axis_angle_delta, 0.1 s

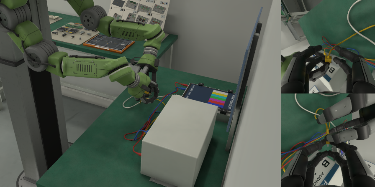R 513 -16 128, 24 66 -71, 24 67 71, 3, tips 18 -10 145, 18 9 145, -18 4 146, -18 -5 145. L 464 10 124, 12 -71 -70, 27 70 -67, 31, tips 19 24 146, 18 -23 147, -18 -24 147, -18 23 146. Base. Camera 859 -959 769, -32 78 -54, 91 40 3

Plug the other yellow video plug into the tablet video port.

right position: 0.0 0.0 0.0; gripper: 0.0; thumb: 0.0 3.2 -2.1; index: 0.0 -4.4 -3.5; middle: 0.0 -4.4 -3.8; ring: 0.0 4.2 -3.5
left position: 0.1 -0.2 -0.3; rotation: -0.14 -0.70 0.70 0.1; gripper: 3.2; thumb: 0.0 0.0 0.0; index: 0.0 0.0 0.0; middle: 0.0 0.0 0.0; ring: 0.0 0.0 0.0
base: 0.0 0.0 0.0
